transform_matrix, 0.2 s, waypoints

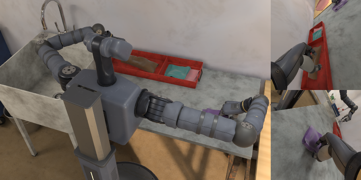R 400 -448 17, 22 17 -96, -26 96 11, 9, tips 15 30 124, 16 65 125, 7 43 72, -10 40 64, -21 39 58. L 497 211 152, 12 -4 -99, -46 89 -9, 24, tips 15 -20 124, 15 -74 125, 6 -43 74, -10 -40 66, -21 -39 59. Base. Camera -631 -555 1141, 62 39 -68, 48 -88 -6
right matrix: -0.939 -0.264 0.220 0.400 -0.229 0.958 0.174 -0.448 -0.257 0.113 -0.960 0.017; gripper: 0.009; thumb: 0.015 0.030 0.124; index: 0.016 0.065 0.125; middle: 0.007 0.043 0.072; ring: -0.010 0.040 0.064; little: -0.021 0.039 0.058
left matrix: -0.882 -0.457 0.115 0.497 -0.464 0.885 -0.037 0.211 -0.085 -0.086 -0.993 0.152; gripper: 0.024; thumb: 0.015 -0.020 0.124; index: 0.015 -0.074 0.125; middle: 0.006 -0.043 0.074; ring: -0.010 -0.040 0.066; little: -0.021 -0.039 0.059
base: 0.000 0.000 0.000

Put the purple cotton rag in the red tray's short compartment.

right matrix: -0.941 -0.267 0.210 0.399 -0.223 0.951 0.212 -0.446 -0.256 0.153 -0.954 0.015; gripper: 0.002; thumb: 0.015 0.035 0.123; index: 0.016 0.060 0.124; middle: 0.007 0.043 0.068; ring: -0.010 0.040 0.060; little: -0.021 0.039 0.054
left matrix: -0.882 -0.457 0.115 0.497 -0.464 0.885 -0.037 0.211 -0.085 -0.086 -0.993 0.153; thumb: 0.015 -0.021 0.124; middle: 0.006 -0.044 0.074
